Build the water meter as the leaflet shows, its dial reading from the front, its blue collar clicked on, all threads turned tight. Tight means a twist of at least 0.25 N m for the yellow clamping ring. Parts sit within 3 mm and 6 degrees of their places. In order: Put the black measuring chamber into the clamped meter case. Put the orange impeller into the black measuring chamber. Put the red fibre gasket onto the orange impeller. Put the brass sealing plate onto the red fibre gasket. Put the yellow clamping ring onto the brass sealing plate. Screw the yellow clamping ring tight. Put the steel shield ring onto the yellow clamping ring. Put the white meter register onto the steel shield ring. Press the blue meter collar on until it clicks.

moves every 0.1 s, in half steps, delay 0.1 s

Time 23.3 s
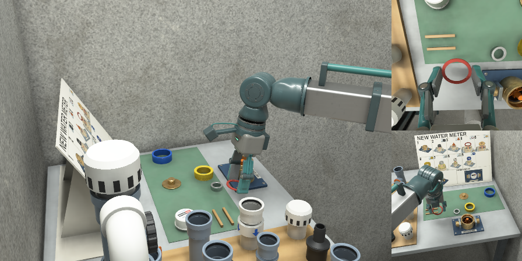C524 R522629465484599495471500596050e554574457

R524490628506500482500
R525498632505500481500
R523500623506500482500
R520502610506500485500
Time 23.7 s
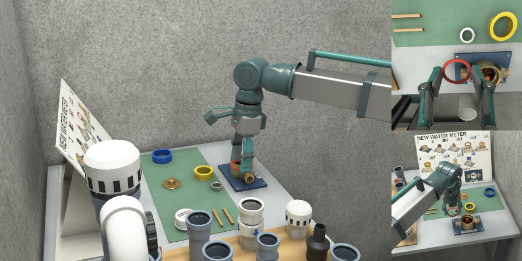C524 R525628485494600498471500596050e551573474

R515506583506500488500
R512510560502500490500
R508516535
R502522519
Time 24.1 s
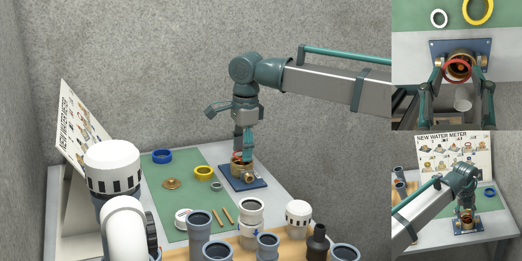C524 R528629496499600500471500596050e549574483

R501518507502500499500
hold
hold
hold
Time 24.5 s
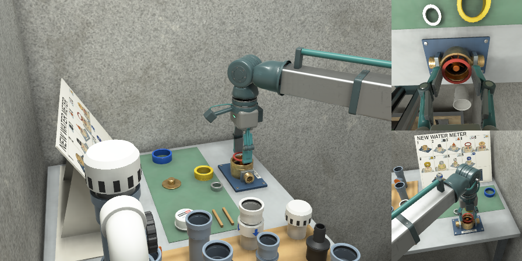C524 R528632497500600500471500596050e549575484

hold
R500502500
R500506500
R500510500
R499512498
R499510498
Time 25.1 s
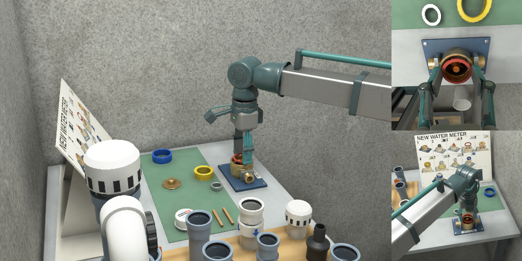C524 R528633497500600500471500596050e549577484

hold
R500504500
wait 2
R500502500500500500507
hold
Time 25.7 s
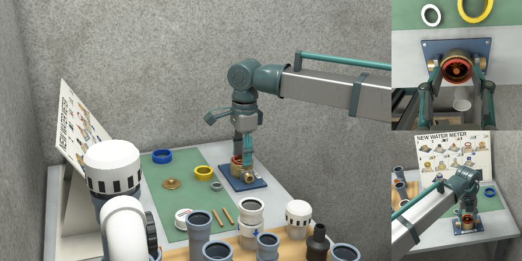C524 R528634497500600500471500596050e549577484

hold
hold
hold
hold
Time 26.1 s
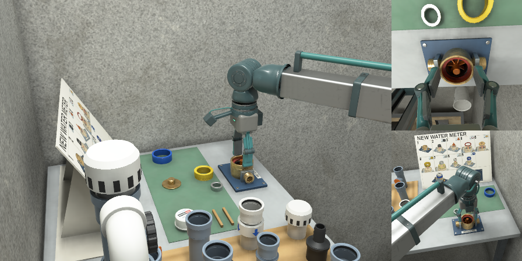C524 R528634497500600500471500596057e549577484

R498484501
R492470499
R472464494
R447472489500500500477
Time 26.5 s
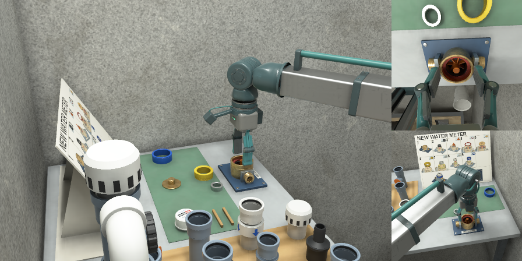C524 R527631497500600500471500596058e547574484

R416486483
R393496479
R376502474
R369504472
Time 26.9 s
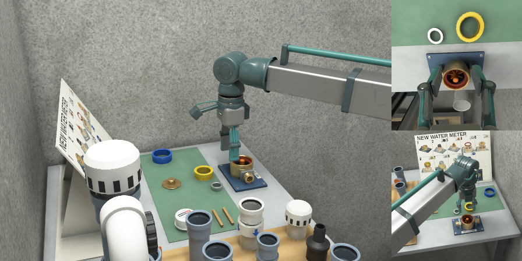C524 R514629494500600500471500596040e533573482

R366506472
R369506472
R376512474
R391518477
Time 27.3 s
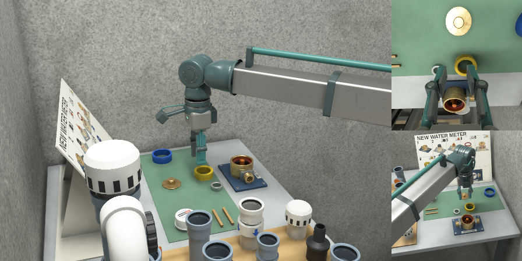C524 R493630490500600500471500596035e513574479

R421524482
R453528489
R478522495
hold
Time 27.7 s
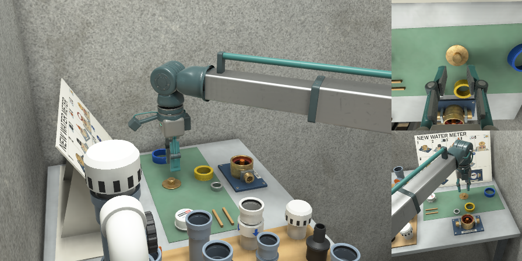C524 R480633487500600500471500596035e503577477

hold
hold
hold
R500514500
R501528502
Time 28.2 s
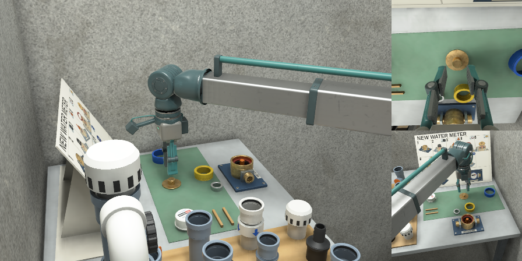C524 R480634487500600500471500596035e503578477

R501538502
R501540502
R500536500
R500530500
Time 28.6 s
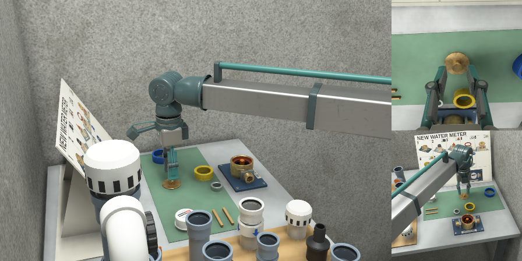C524 R480640487500600500471500596034e503583477

hold
R500510500
hold
R500502500500500500480
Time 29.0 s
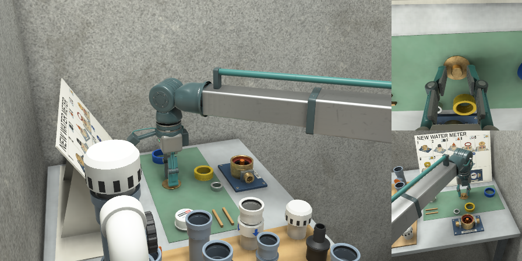C524 R480643487500600500471500596035e503585477

hold
hold
hold
hold
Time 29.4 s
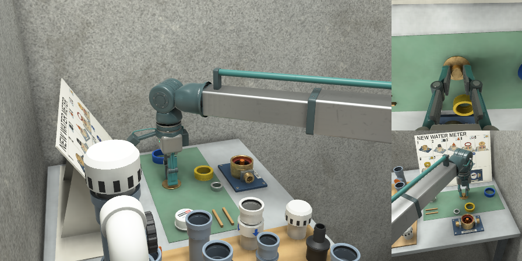C524 R480643487500600500471500596019e503586477

hold
R500500500500500500495
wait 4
R500484500
R500466500
R503438500
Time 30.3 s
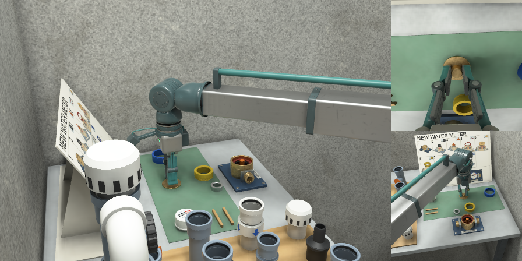C524 R480641487500600500471500596019e503584477

R508420501
R525414505
R549424509
R578444517
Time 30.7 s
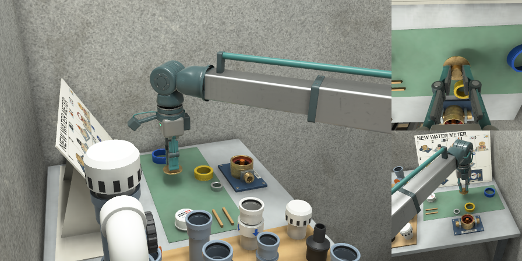C524 R483629488500600500471500596019e506573478

R604468521
R621486526
R629496526
R632500527
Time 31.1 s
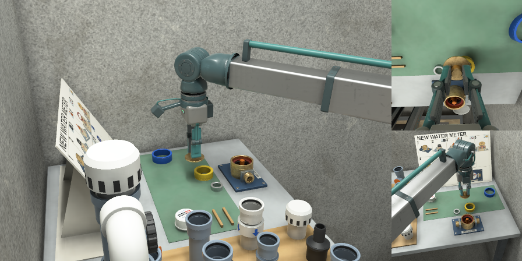C524 R501625492500600500471500596019e523569480

R629500526
R620500524
R603502519
R578506517
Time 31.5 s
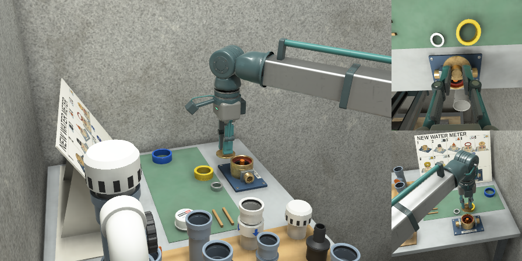C524 R520625496500600500471500596019e542570483

R553510511
R532516508
R517522505
hold
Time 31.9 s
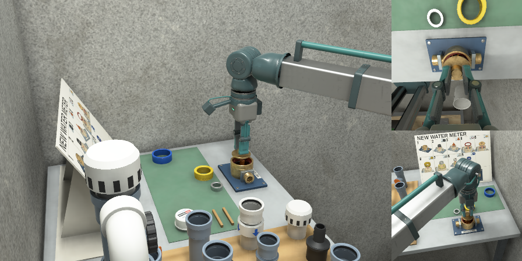C524 R527627497500600500471500596019e548572484

R503510500
hold
hold
hold
hold
